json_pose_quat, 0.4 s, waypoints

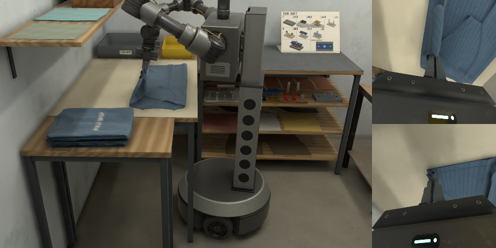R 554 -359 66, 17 3 -99, -97 -18 -17, 5. L 433 123 143, 18 3 -98, -97 -18 -18, 2. Base. Camera -173 1948 803, 18 -87 -45, -98 -21 0
{"right": {"position": [0.554, -0.359, 0.066], "rotation": [0.064, -0.768, 0.635, -0.055], "gripper": 0.005}, "left": {"position": [0.433, 0.123, 0.143], "rotation": [0.068, -0.765, 0.637, -0.058], "gripper": 0.002}, "base": [0.000, 0.000, 0.000]}

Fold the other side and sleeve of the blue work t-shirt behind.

{"right": {"position": [0.541, -0.362, 0.059], "gripper": 0.007}, "left": {"position": [0.385, 0.114, 0.124], "rotation": [0.024, -0.768, 0.640, -0.021], "gripper": 0.000}, "base": [0.000, 0.000, -0.001]}
